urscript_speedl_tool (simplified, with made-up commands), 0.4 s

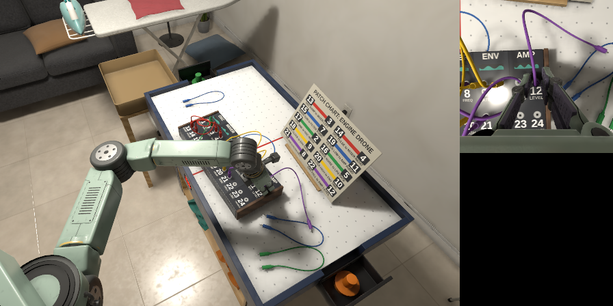R 121 821 517, 33 93 18, 48 0 -88, 20. Base. Camera 1660, 0 78 63, 100 0 0

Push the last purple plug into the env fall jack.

speedl(in_tool([0.019, -0.001, -0.112, -0.01, -0.02, -0.05]), a=5)
rq_move(200)
set_base([0.000, 0.000, 0.000])
